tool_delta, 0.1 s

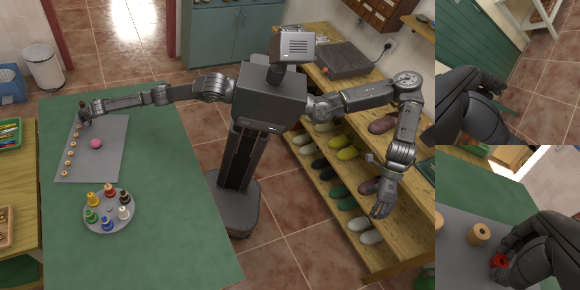R -529 1133 938, -9 99 6, -87 -11 49, 16, tips 13 21 105, 20 50 106, 6 50 106, -9 33 56, -18 33 50. L 640 823 420, 0 100 0, 18 0 98, 81, tips 13 10 103, 18 -89 104, 3 -90 105, -11 -90 102, -24 -88 86. Base. Camera 1156, 10 79 60, 99 -12 0

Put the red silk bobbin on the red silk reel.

R500500501500500500485t500507498i500498498m500498498r500501497l501500499 L501500500 B500500500
